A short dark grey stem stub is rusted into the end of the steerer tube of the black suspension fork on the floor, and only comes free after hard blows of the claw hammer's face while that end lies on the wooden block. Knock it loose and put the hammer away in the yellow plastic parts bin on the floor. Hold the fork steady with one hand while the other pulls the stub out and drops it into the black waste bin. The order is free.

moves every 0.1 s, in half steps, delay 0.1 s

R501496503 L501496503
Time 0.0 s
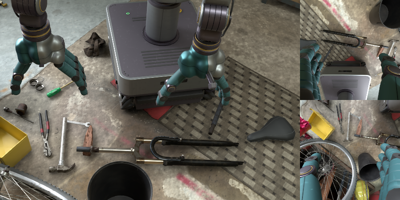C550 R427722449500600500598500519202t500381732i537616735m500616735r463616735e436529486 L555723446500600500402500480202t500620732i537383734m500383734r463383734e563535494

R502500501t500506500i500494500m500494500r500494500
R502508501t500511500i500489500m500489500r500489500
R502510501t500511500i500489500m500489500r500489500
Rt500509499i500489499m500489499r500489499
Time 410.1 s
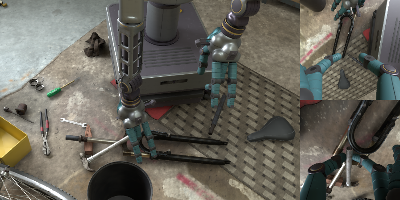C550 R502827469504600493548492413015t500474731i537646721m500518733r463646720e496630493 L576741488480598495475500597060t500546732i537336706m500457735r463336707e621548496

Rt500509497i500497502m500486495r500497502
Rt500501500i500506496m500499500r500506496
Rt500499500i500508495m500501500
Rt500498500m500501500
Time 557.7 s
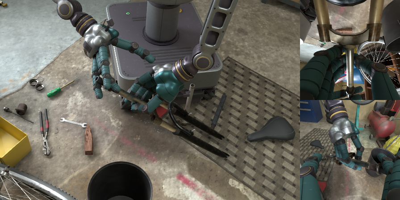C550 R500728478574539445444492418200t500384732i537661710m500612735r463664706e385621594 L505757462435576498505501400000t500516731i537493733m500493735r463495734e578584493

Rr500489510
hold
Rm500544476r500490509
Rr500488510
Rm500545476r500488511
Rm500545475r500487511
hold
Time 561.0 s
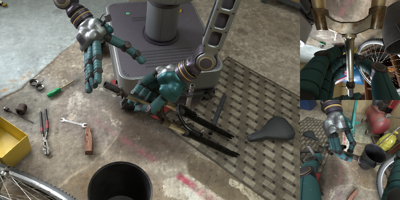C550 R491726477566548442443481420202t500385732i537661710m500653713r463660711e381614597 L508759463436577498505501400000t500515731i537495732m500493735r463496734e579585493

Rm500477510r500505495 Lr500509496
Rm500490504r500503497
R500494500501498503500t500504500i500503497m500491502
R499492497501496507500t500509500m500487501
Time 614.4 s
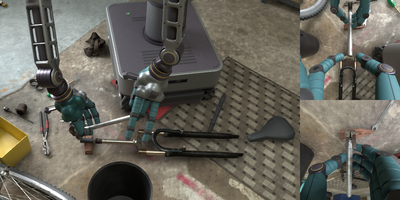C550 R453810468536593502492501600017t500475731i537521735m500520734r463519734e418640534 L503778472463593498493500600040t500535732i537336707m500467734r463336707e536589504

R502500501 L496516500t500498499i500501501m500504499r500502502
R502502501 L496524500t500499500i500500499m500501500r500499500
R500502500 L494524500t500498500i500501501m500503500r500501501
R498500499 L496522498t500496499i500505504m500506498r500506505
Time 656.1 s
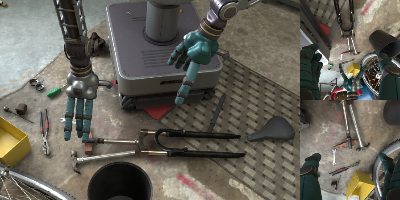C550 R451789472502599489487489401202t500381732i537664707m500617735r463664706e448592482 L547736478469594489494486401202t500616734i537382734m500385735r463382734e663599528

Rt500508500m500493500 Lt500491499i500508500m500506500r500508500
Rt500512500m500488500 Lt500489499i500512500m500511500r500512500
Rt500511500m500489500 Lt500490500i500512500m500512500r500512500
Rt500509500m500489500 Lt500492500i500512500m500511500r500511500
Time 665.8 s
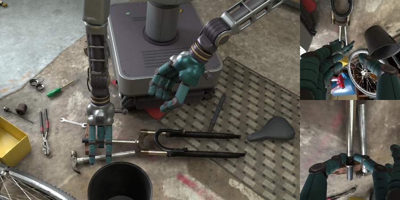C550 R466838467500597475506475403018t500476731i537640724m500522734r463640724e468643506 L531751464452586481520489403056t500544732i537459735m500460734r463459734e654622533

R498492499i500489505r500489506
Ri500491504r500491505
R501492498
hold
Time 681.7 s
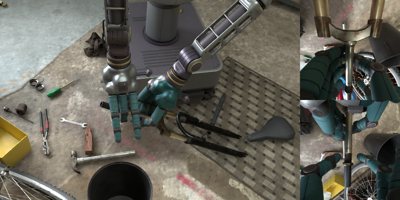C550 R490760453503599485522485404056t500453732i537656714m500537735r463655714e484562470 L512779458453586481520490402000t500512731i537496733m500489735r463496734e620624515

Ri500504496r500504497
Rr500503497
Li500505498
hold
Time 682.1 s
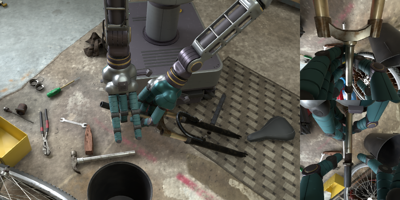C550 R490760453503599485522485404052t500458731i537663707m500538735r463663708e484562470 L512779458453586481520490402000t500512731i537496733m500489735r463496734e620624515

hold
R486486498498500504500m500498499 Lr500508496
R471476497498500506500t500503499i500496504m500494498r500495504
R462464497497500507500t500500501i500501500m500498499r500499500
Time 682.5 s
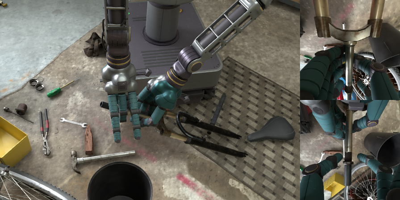C550 R488759453502599485523485404051t500458731i537664707m500538734r463664706e485562470 L512779458453586481520490402000t500512731i537495733m500489735r463496734e620624515

R462460502500502506500t500503499i500496503m500496499r500496503
R465458501499502508500t500500501i500502498m500503501r500503497
R465460501499502508500i500503497r500503498
R473466502500500506500i500506494
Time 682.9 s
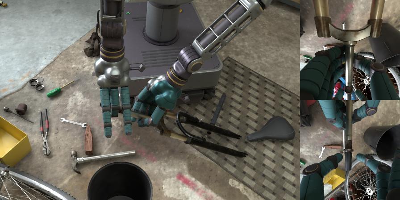C550 R480751453497599483522484404047t500460731i537658712m500535734r463662708e486555470 L512779458453586481520490402000t500512731i537495733m500489735r463496734e620624515

R477472504500500506500i500506494
R487482501i500506494
Ri500506494
hold
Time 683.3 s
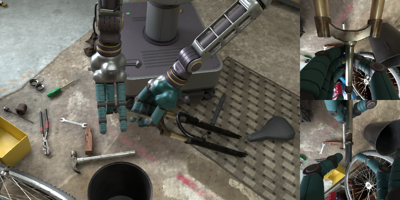C550 R476747453495598483523484404050t500459732i537659711m500537734r463665706e487550471 L512779458453586481520490402000t500512731i537495733m500489735r463496734e620624515

Ri500506494
Ri500506494
hold
hold
R501496503i500507494
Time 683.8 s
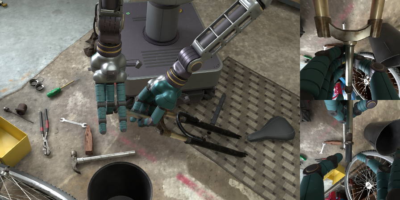C550 R476747453494598483523485404050t500459732i537658712m500537734r463665706e488550471 L512779458453586481520490402000t500512731i537495733m500489735r463496734e620624515

hold
hold
Ri500503497
hold
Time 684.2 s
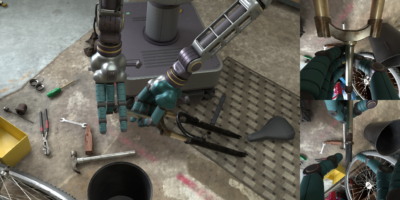C550 R476747453494598483523485404050t500459732i537664707m500537734r463665706e488550471 L512779458453586481520490402000t500512731i537495733m500489735r463496734e620624515

hold
R505506504t500501500m500499500
R506516507t500505499i500497503m500494499r500497503
R506518507t500503500i500499500m500498500r500499500
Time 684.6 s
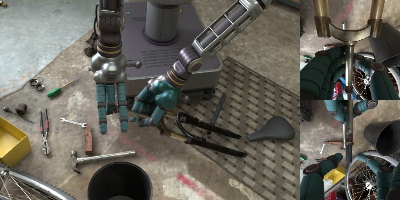C550 R477748453494598483523485404049t500460732i537665706m500537734r463665706e488551471 L512779458453586481520490402000t500512731i537495733m500489735r463496734e620624515

R502510501t500503499m500497499r500499501
R501502498t500509498i500496503m500488497r500496503
R500500500t500501500i500504496m500499500r500501499
Rt500506498i500504497m500492498r500495504
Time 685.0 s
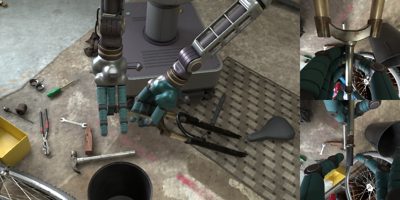C550 R477751453494598483523485404035t500466731i537656714m500529732r463662709e489554470 L512779458453586481520490402000t500512731i537495733m500489735r463496734e620624515

Rt500499501i500509492m500503502r500503497
Rt500503501m500499502
Rm500500502r500504497 Lr500509496
Rt500503501m500497501
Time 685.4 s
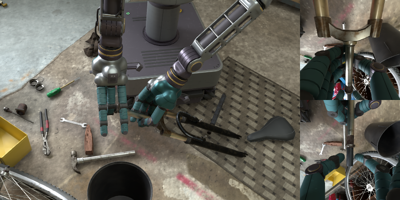C550 R477751453494598483523485404034t500467731i537663707m500529734r463663707e489554470 L512779458453586481520490402000t500512731i537495733m500489735r463496734e620624515

Rt500504500m500495500
Rt500505500m500495500
Rt500505500m500495500
Rt500505500m500495500
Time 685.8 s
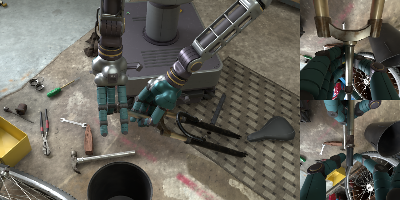C550 R477751453494598483523485404024t500472732i537664706m500524735r463665706e489554470 L512779458453586481520490402000t500512731i537495733m500489735r463496734e620624515

Rt500505500m500499500
Rt500506498i500496503m500490496r500498502
Rt500512495i500490508m500480491r500493506
Rt500517492i500490508m500470486r500488510
Ri500490508m500472488r500489509
Rt500517493i500490507m500471488r500490508
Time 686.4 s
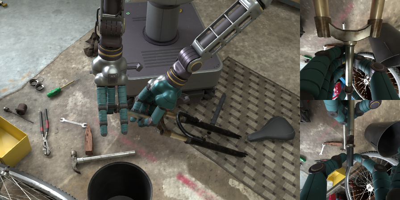C550 R477751453494598483523485404017t500476731i537656713m500521734r463658712e489555470 L512779458453586481520490402000t500512731i537495733m500489735r463496734e621624515

Ri500490507r500490507
Ri500489507m500472488r500489507
Ri500489507r500491506
Ri500489506r500490506
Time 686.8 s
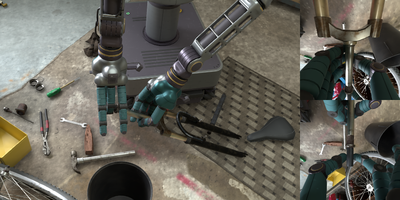C550 R477751453494598483523485404017t500476731i537645721m500521734r463645722e489555470 L512779458453586481520490402000t500512731i537495733m500489735r463496734e621624515

Rt500509497i500498501m500485495r500497502
Rt500499500i500507496m500499500r500504497
Rm500501500
Rt500499500m500501500
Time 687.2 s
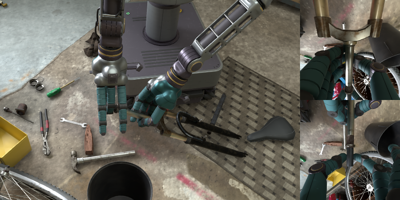C550 R477751453494598483523485404018t500475731i537639725m500522734r463639726e489555470 L512779458453586481520490402000t500512731i537495733m500489735r463496734e621624515

Rt500499499m500501499
Rt500498499m500502499
Rt500497499m500502499
Rt500498500
R504494502i500504497m500502500r500504498
R507494503i500511492m500502501r500512492
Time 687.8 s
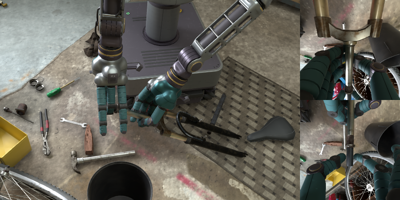C550 R477751453494598483523485404026t500471731i537645721m500525734r463644722e489554470 L512779458453586481519490402000t500512731i537495733m500489735r463496734e620624514

R509494504t500502501i500519486m500497501r500519485
R506494502m500497501
Rt500503501m500496500 Li500505498
Rt500504501i500502498m500495500
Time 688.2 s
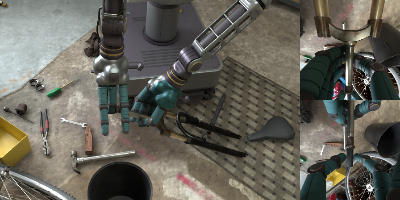C550 R478751454494598483523485404023t500472732i537663707m500524735r463659711e490554470 L512779458453586481519490402000t500512731i537495733m500489735r463496734e620624515

Rt500501500m500495500
Rt500506498i500499501m500490497r500503497
Rt500513494i500495504m500480491r500498501
Rt500519492i500491507m500472487r500493506
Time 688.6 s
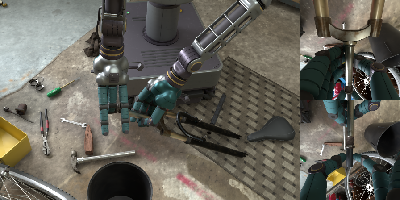C550 R478751454494598483523485404020t500474732i537661709m500522735r463659712e490554470 L512779458453586481519490402000t500512731i537495733m500489735r463496734e620624514

Ri500488509r500491507
Rt500519493i500490508m500472488r500493505
Ri500490507r500493505
Ri500489507
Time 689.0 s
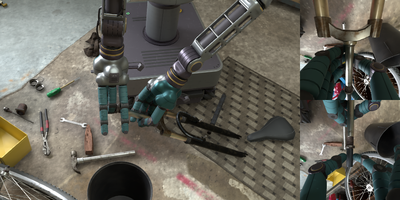C550 R478751454494598483523485404018t500475731i537650719m500521734r463644723e490554470 L512779458453586481519490402000t500512731i537495733m500489735r463496734e620624515

hold
Ri500490506r500501499
Ri500490506
R497494501
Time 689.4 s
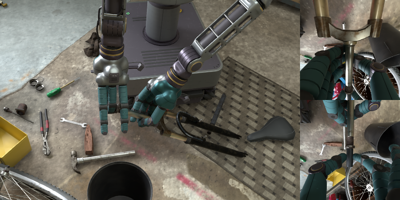C550 R478751454494598483523485404018t500475731i537637726m500521734r463640726e490554470 L512779458453586481519490402000t500512731i537495733m500489735r463496734e620624514

R496492500
R494492500
R491490501
R489490500
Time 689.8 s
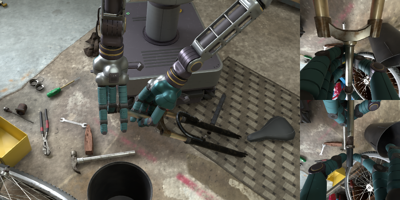C550 R478751454494598483523485404018t500475731i537631730m500521734r463637727e489554470 L512779458453586481519490402000t500512731i537495733m500489735r463496734e620624515

R487488499
R487488499
hold
hold
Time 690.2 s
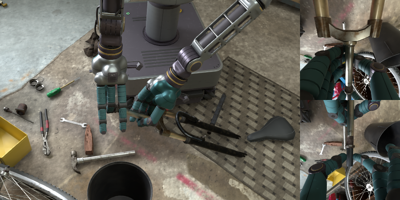C550 R477750454495598483523485404018t500475731i537631730m500521734r463637727e488553470 L511778458453586481520490402000t500512731i537495733m500489735r463496734e620624514

hold
R490490498
hold
R487488499
R487488499
hold
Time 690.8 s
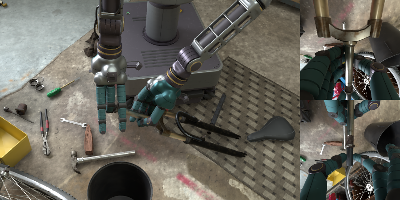C550 R477750453495598483523485404018t500475731i537631730m500521734r463637727e487553470 L511778458453586481520490402000t500512731i537495733m500489735r463496734e620624514

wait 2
R490490498
hold
R487488499
R487488499
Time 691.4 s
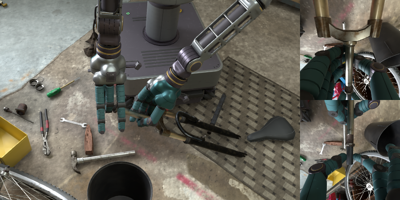C550 R476750453495598483523485404018t500475731i537631730m500521734r463637727e487553471 L511778458453586481520490402000t500512731i537495733m500489735r463496734e620624514

hold
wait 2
R490490498
R487488499
R486488498
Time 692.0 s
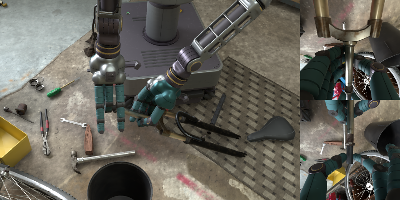C550 R475749453495598483523485404018t500475731i537631730m500521734r463637727e486552471 L511778458453586481520490402000t500512731i537495733m500489735r463496734e620624514

hold
hold
R490490498
Li500505498
hold
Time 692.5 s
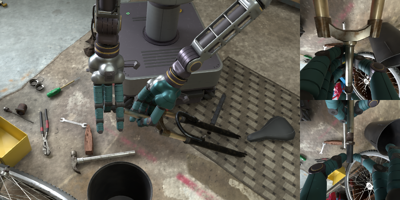C550 R475749453495598483523485404018t500475731i537631730m500521734r463637727e485552471 L511778458453586481520490402000t500512731i537495733m500489735r463496734e620624514

hold
R502496501500500500500
hold
R499494502
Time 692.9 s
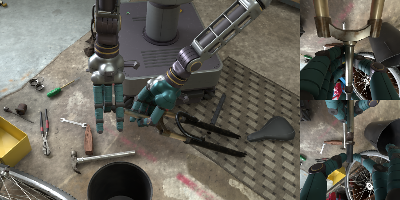C550 R475749453495598483522485404018t500475731i537631730m500521734r463637727e485552471 L512779458453586481519490402000t500512731i537495734m500489735r463496734e620624514

hold
R502496501
hold
hold
hold
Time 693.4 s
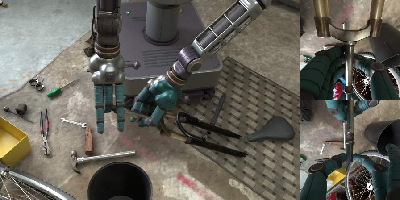C550 R475749453495598483523485404018t500475731i537631730m500521734r463637727e485552471 L512779458453586481519490402000t500512731i537495734m500489735r463496734e620624515

R501496503 Lm500510495
Lt500484492
hold
R500494500 Lt500485491m500509496
hold
Rt500510496i500499500m500484494r500503498
Rt500501500i500499500m500498500r500501500 Lm500510496
Rt500499500i500501500m500501500 Lt500484492
Rt500499500i500501500m500501500
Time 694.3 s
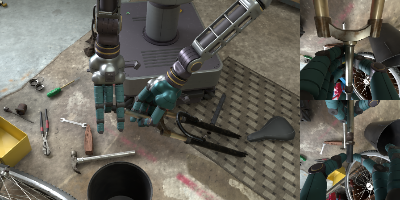C550 R475749453495598483523485404020t500474732i537630730m500522735r463637728e486552471 L512779458453586481519490402000t500512730i537495733m500489734r463496734e620624514

Rt500498499m500502499 Lt500483492m500511496
Rt500498499m500502499r500499501
Rt500492500i500515491m500510500r500512492
Rt500489500i500518488r500516489 Lt500482492
Rt500493500i500518488r500518487
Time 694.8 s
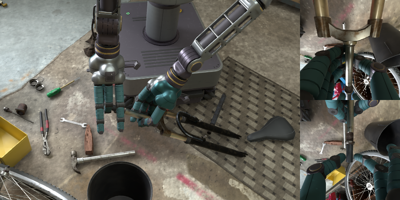C550 R475749453495598483523485404031t500469732i537638726m500528734r463642724e486552471 L512779458453586481519490402000t500512731i537495733m500489734r463496734e620624514

Rt500498500i500516488r500510492
R496486505t500498500i500516488m500504500r500508493 Lm500512496
R487466510t500492501i500512490m500509500r500508492
R479448515i500507494m500509500r500508493
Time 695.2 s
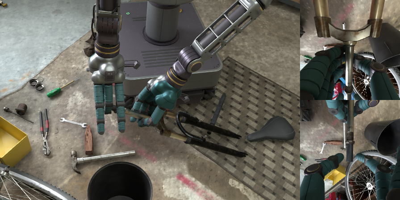C550 R474748453495598483523485404043t500463732i537659711m500534735r463657713e485552471 L512779458453586481519490402000t500512731i537495733m500489735r463496734e620624514

R475440524t500493500r500506495
R470448537
R460464551i500501499
R452480558t500499500
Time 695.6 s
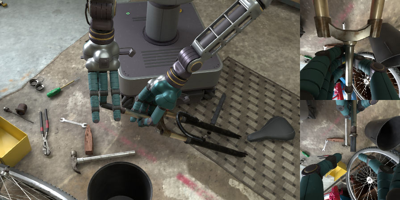C550 R469737459495598483523484404058t500455732i537664707m500542735r463664706e481541472 L512779458453586481519490402000t500512731i537495733m500489735r463496734e620624514

R451488558
R456490549
R463492543
R474494531
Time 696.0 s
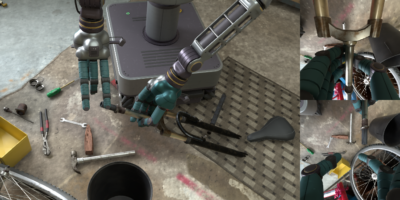C550 R459736469495598483523484404059t500455732i537664706m500542735r463664707e471539473 L512779458453586481519490402000t500512731i537495733m500489735r463496734e620624515

R486496518
hold
hold
hold
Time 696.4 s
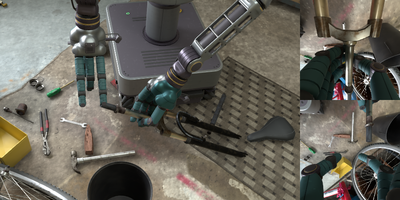C550 R457736472495598483523485404059t500455732i537664706m500542735r463664707e467540474 L512779458453586481519490402000t500512731i537495733m500489735r463496734e620624515

R479496513t500497500m500504500
R455496525
R428498540t500497500
R415502543
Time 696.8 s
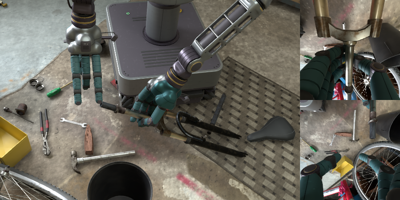C550 R451736475494598483523485404064t500453732i537664706m500545735r463664707e464540475 L512779458453586481519490402000t500512731i537495733m500489735r463496734e620624514

R416512546500494500500
R428520538499488502500
R447534528498482504500
R463546522498476506500 Lr500510495
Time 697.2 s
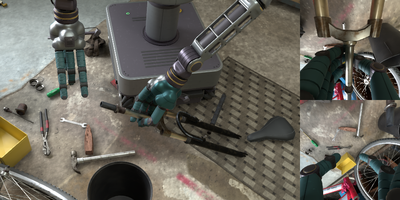C550 R435739483495598483529485405066t500452732i537664706m500546735r463664707e448543479 L512779458453586481520490402000t500512731i537495734m500489735r463496734e620624515

R479560515500468506500
R488564508499464508500
R491568507498464510500
R490568509498464510500
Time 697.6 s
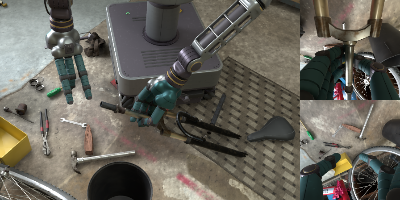C550 R430752485495598482551486415066t500452732i537664706m500546735r463664707e446557478 L512779458453586481519489402000t500512731i537495734m500489735r463496733e620624515

R492568510499462508500
R493566508499462508500
R495566507498464510500
R499568502496464509500
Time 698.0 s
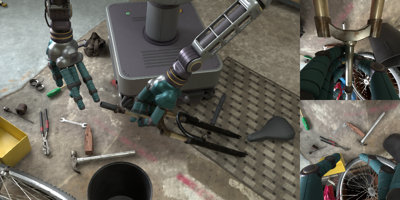C550 R428767487496598480573489432066t500452732i537664706m500546735r463664707e451574477 L512779458453586481519489402000t500512731i537495734m500489735r463496733e620624515

R504568500498464510500
R512568496499462508500
R523568492498462510500
R528570490496464509500
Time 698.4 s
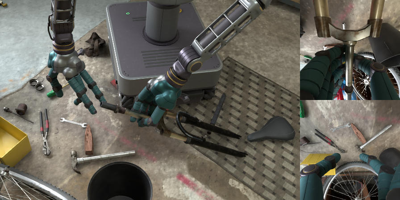C550 R429782486498598479589492454066t500452732i537664706m500546735r463664707e459591478 L512779458453586481519489402000t500512731i537495734m500489735r463496733e620624515

R533570488496464509500
R534568486498462510500
R537568483498462510500
R537570483496464509500
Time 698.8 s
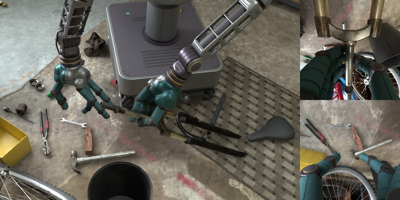C550 R436798483499597478598497481066t500452732i537664706m500546735r463664707e470607481 L512779458453586481519489402000t500512731i537495734m500489735r463496733e620624515

R537568485497464507500
R534564486497466507500e528564533
R532556485497470507500e505550530
R526548489497476507500e493542527
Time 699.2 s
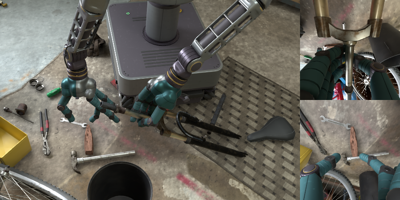C550 R443812480500597477600501506066t500452732i537664706m500546735r463664707e478622487 L512779458453586481519490402000t500512731i537495734m500489735r463496733e620624515

R522534489498480506500e487530521
R515524495498486504500e480522518
R509510495497492501500e485512511
R503500499e489506506
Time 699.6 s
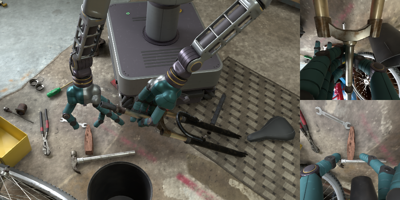C550 R447820478500597477598505520066t500452732i537664706m500546735r463664707e476628492 L512779458453586481519490402000t500512731i537495734m500489735r463496733e620624515

hold
hold
hold
hold
hold
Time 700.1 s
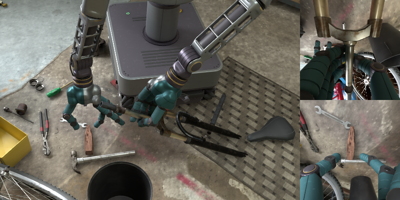C550 R447820478501597476598504520066t500452732i537664706m500546735r463664707e475628492 L512779458453586481519490402000t500512731i537495733m500489735r463496733e620624514

R498496499
hold
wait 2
R500514494t500502500i500499501m500497499r500499500
R500536489t500505499i500494505m500492498r500495504
